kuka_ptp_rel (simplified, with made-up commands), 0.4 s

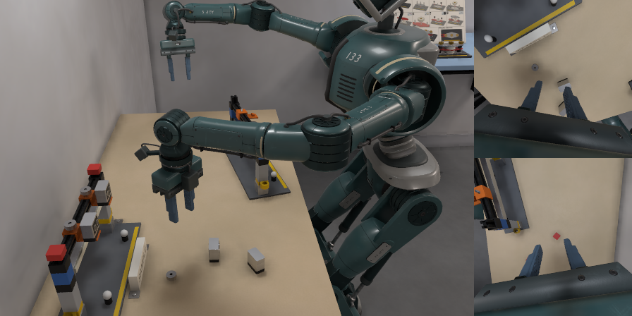R joints 103 37 -98 53 -66 95 -85, 586 -284 257, -5 26 -97, 98 21 0, 43. L joints 93 45 -96 72 -87 87 -12, 558 318 155, 0 0 -100, -63 -78 0, 42. Torso joints 353. Base. Camera 473 1076 734, -5 -86 -51, -100 6 -1

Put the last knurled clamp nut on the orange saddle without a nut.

R: PTP_REL {A1 0.00, A2 0.09, A3 0.00, A4 0.17, A5 -0.01, A6 -0.06, A7 0.06}
L: PTP_REL {A1 -8.25, A2 -4.07, A3 -0.95, A4 -16.20, A5 -0.60, A6 -7.88, A7 10.66}
